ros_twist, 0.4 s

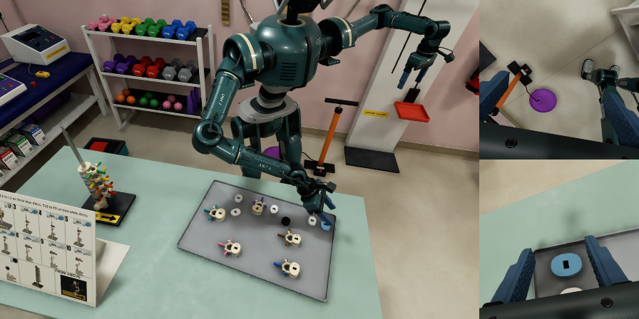R 538 -126 80, 53 46 -71, 65 -76 0, 58. L 294 469 313, 1 0 -100, 0 -100 0, 110. Base. Camera 820 -665 840, -61 36 -70, 49 87 2

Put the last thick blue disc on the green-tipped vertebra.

right_twist: {linear: {x: 0.000, y: 0.000, z: -0.062}, angular: {x: 0.00, y: 0.00, z: 0.00}}
right_gripper: {position: 0.058}
left_twist: {linear: {x: 0.000, y: 0.000, z: 0.000}, angular: {x: 0.00, y: 0.00, z: 0.00}}
left_gripper: {position: 0.110}
cmd_vel: {linear: {x: 0.000, y: 0.000}, angular: {z: 0.000}}
